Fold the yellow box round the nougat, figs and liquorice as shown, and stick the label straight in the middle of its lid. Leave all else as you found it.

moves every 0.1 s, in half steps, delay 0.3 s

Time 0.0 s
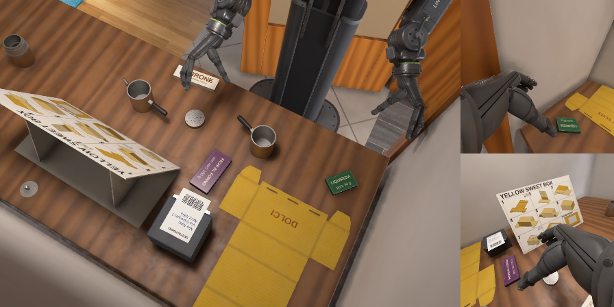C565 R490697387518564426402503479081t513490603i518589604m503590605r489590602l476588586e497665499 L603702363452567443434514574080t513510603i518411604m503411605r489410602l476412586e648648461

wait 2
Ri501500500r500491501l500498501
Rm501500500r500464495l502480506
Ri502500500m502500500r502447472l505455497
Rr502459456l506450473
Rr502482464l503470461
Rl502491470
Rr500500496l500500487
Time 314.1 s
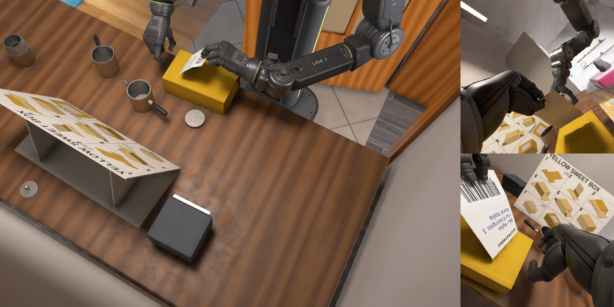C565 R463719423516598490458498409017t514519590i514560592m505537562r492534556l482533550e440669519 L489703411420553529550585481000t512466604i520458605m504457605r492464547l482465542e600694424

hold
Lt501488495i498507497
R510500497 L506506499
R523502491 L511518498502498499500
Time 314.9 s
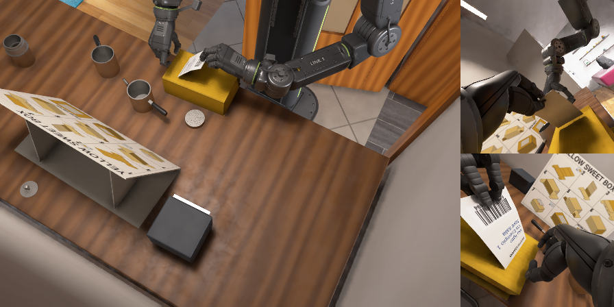C565 R467720421517598494459502409017t514519590i514560592m505537562r492534556l482533550e442672516 L490706412420553528551585483000t512466603i521458605m504457605r492464547l482465542e601694426

R534504487 L524540490
R521502492 L521542492
R511506498 L519544493
R505518501e502502499 L516544495
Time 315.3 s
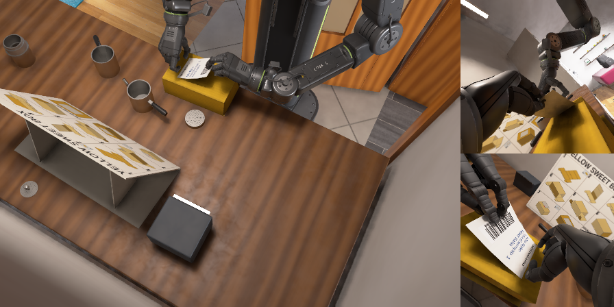C565 R473721418517598495459502409017t514519590i514560592m505537562r492534556l482533550e446677512 L494713410420553528551585483000t512466603i521458605m504457605r492464547l482465542e602694427

R501530502 L512536497
R501534502 L509522499
R501528502
hold
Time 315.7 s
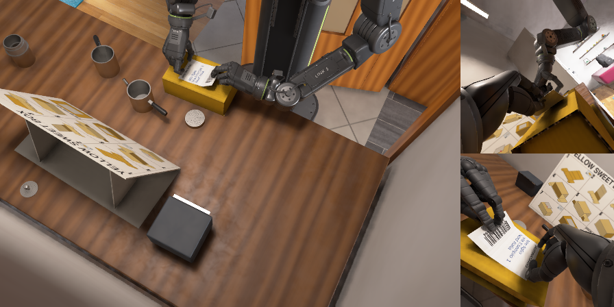C565 R474724418517598495459502409017t514519590i514560592m505537562r492534556l482533550e447678512 L496720409420553528550585484000t512466603i521458605m504457605r492464547l482465542e601694428

R502508503
hold
Ri499500501
Rt499501501
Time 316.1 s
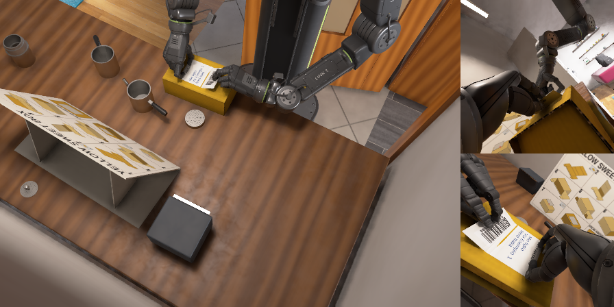C565 R474727418516598494459501409017t514519590i514560591m505537562r492534556l482533550e448679512 L497722408420553528551585483000t512466604i521458605m504457605r492464547l482465542e600694428

Lt501491497i498505498m500505498
Lt500497499i499502499m500502499
Lt500501500i500499500m500499500
Lt500501500i500499500m500498500
R501506502i500500502 Lt500502500i500498500m500498500
Lt500502500i500497500m500497500
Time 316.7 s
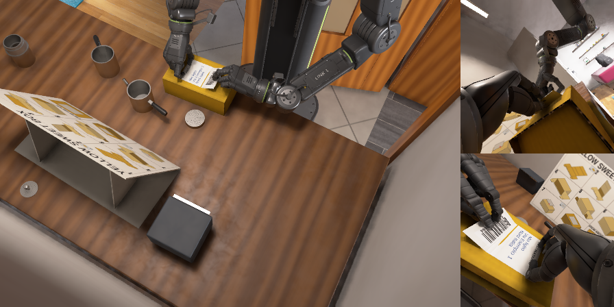C565 R474727418516598494460501409017t514519590i514560591m505537562r492534556l482533550e448679512 L497722408420553528551585483000t512467604i521458605m504457605r492464547l482465542e600694428

Lt501506500i501492500m500493500r500501501l500500501
Ri499500502 Lt501511500i500489500m500491500l501502502
Lt502511500m501492500r500501505l500501503
L502500499t502512500r500501504l501502505
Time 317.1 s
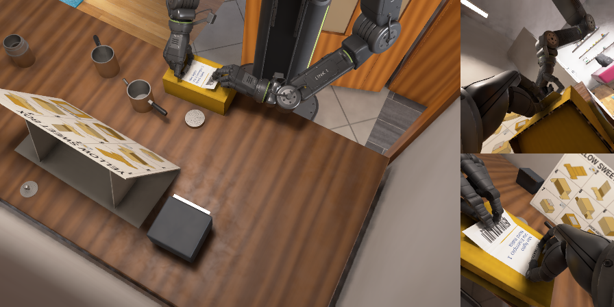C565 R474727418516598494459501409017t514519590i514560591m505537562r492534556l482533550e448679512 L497722409420553528551585483002t511470604i521455605m504454605r492464547l482465542e601694428

Rt500500501 Lt502513501
Ri499501502 Lt502513502r500500504l500500503
Lt501514502i499499500r500500504l500500502
Lt501515502
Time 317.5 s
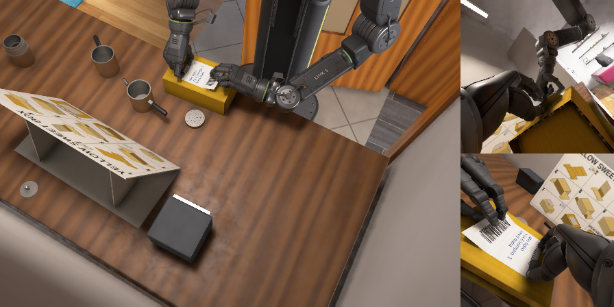C565 R474727418516598494460501409016t514519591i514559591m505537562r492534556l482533550e448679512 L496721409420553528550585483016t512473602i521445605m505445605r492466551l482467547e600694428

Lt501515502l500500501
Lt501516502
Lt501517502
L516502495
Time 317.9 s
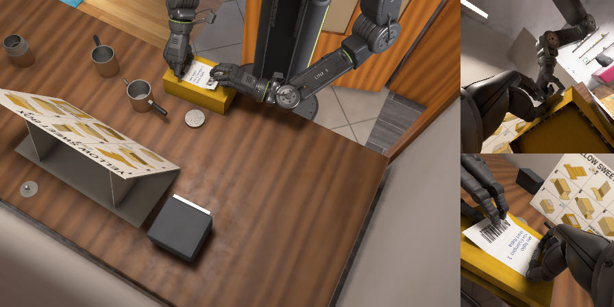C565 R474727418516598494460501409016t514519591i514559591m505537562r492534556l482533550e448679512 L497721409420553528550585483018t513475603i520444605m505444605r492466555l482467550e600694428

L536498486t501518502
Ri499502502 L560492476t501518502e540490501
L579486469500498500500
R509506499t499499500 L590480474500494500500
R522506494i499504502 L598476488500488500500
R535504488500498500500t499499500 L598472511500480500500t499507500
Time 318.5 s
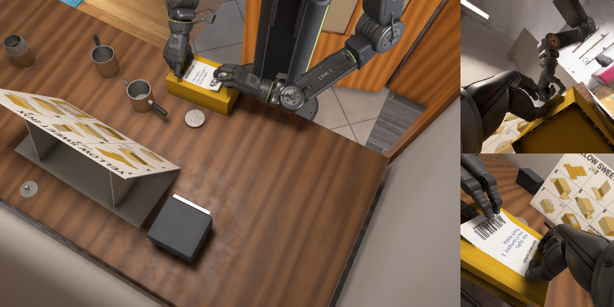C565 R474727418517598494460501409015t515520591i514558591m505537562r492534556l482533550e448679512 L502720406420553527551585483023t515480605i520444605m505444605r492466555l482467550e606693428

R544504483500494500500i499504502 L595468534501472502500t499501500
R547504481500492500500 L593466554501466502500t499489500e579442620
R549504480500492500500 L591466567501462502500t499486499e566430642
R549504480500492500500 L590466572500460500500t500488499e551416656
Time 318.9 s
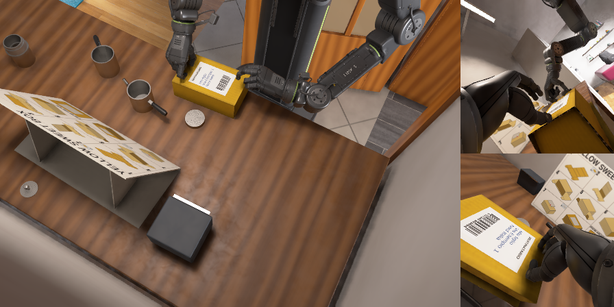C565 R478727416516598494460501408016t514519590i514559591m505537562r492534556l482533550e451681510 L518715405418554520552584488035t513492605i520444605m505444605r492466555l482467550e621686437

R547504481500492500500 L587466576500458500500
R547504481500492500500 L572472562500466500500
R549504480500492500500 L544482539500478500500
R548504478500492500500
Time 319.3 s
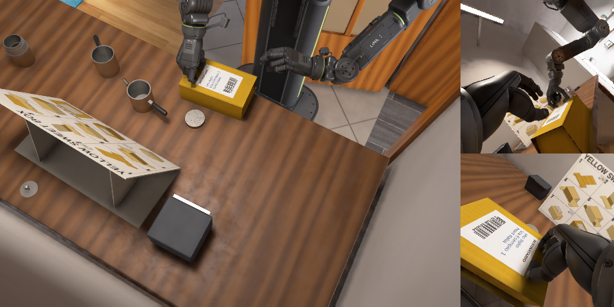C565 R485727413516599494464500407017t514519590i514560591m505537562r492534556l482533550e455685506 L534709415415553502553585500022t513479604i520444605m505444605r492466555l482467550e631673462

R547506477500492500500
R538496482i499501502
R523480491
R506466499e491498489
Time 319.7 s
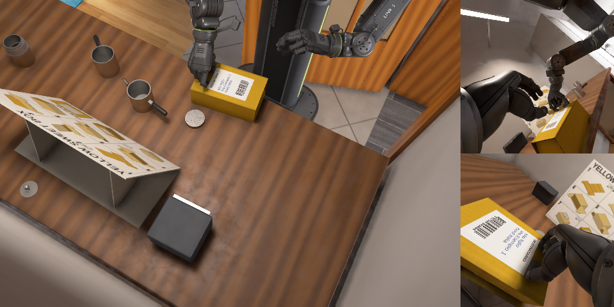C565 R493727410516599494468499405017t514519590i514561592m505537562r492534556l482533550e459688501 L541706422416554491553584506020t513477604i520444605m505444605r492466555l482467550e631666472

R497456502i500499500
R493462504i500498498
R495476503
Ri500499499
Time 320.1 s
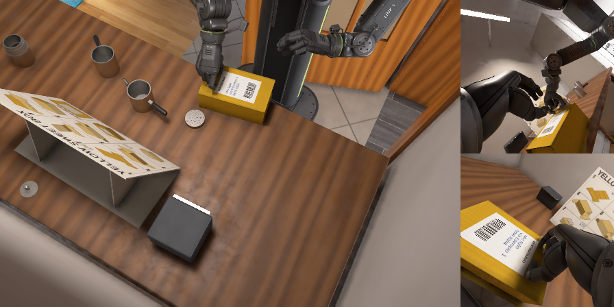C565 R497723408516599494470500405018t514519591i513562594m505537562r492534556l482533550e460689499 L541706421416553491553585506020t513477604i520444605m505444605r492466555l482467550e631666472

hold
hold
hold
hold
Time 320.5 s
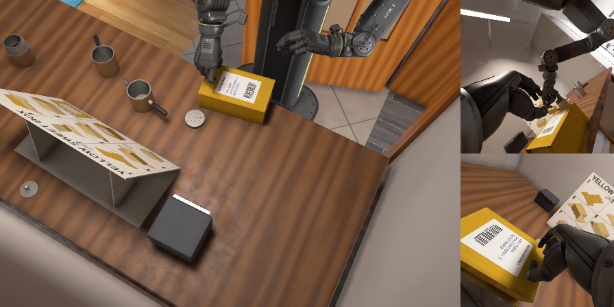C565 R496719408516599495470500405017t514519591i514560592m505537562r492534556l482533550e459688498 L541706422416553491553585506020t513477604i520444605m505444605r492466555l482467550e631666472

R498500501 L498500501
R497500499
L498502501
hold
R498500501 L498500501
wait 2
R504504500497498495500 L489510462502488492500t500499500i500501500m500502500
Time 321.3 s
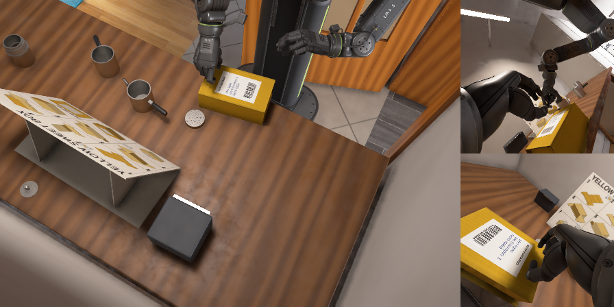C565 R495719408516599495470500405017t514519591i514560592m505537562r492534556l482533550e458688498 L541707422416553491553585506020t513477604i520444605m505444605r492466555l482467550e631666472

R511506498496496489500 L479520422504478484500t500497500i500504500m500504500
R512508497493496485500 L470528395506470475500t500496500m500504500
R512508497494496483500 L468530391505468474500t500496500i500504500m500504500
R512508497494496483500 L464534405504470476500t500496500i500504500m500504500e487542447
R515508498494496483500 L465536426502474480500t500496500i500504500m500504500e481540453
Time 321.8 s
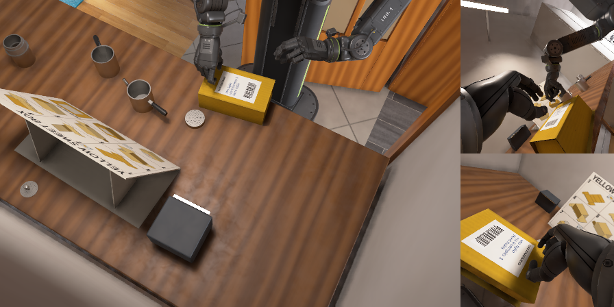C565 R497720408521597493472499404017t514519591i514560592m505537562r492534556l482533550e458688500 L538710411422560485558580514015t513475604i520447605m505448605r492466555l482467550e630670468

R515508498492494484500 L467540452502482487500t500496500i500504500m500505500e474534469
R512510497493496485500 L471542475500490493500t499496500i500504500m500505500e469530484
R511518498496496489500 L480544491500494496500t499496500i500504500m500505500e468524498
R509526499 L488540500t500496500i500505500m500504500e471518506
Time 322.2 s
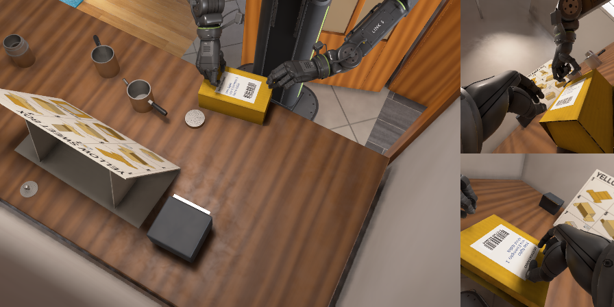C565 R500721407531595490474499403017t514519591i514560592m505537562r492534556l482533550e457687501 L532717397432569475565572525005t513470604i520452605m505453605r492466555l482467550e627677459

R512528497 L497526502t500496500i500504500e481510507
R517524494 L498512501t500498499i500501499e490504503
R525516492 Lt501495498i499504498m500505497r500500499l501500499e496502500
R532510490 Lt501491496i498507497m499508496r500500497l501500498
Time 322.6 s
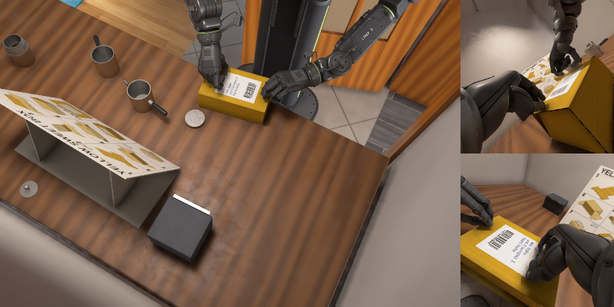C565 R502725407536593489476498403017t514519591i514560592m505537562r492534556l482533550e458687502 L530723396434570473565571526000t513463604i520456606m505457606r492466555l482467550e623680459

R539508488 Lt502489495i498508497m499509495
R543508486 Lt502489496r500500498l500500498
R547506486i500501500 Lt501498500i499503499m500504498r500500498l500500498
R549506485t501499502 Lt500501500i499501499m499502499r500500498l500500498
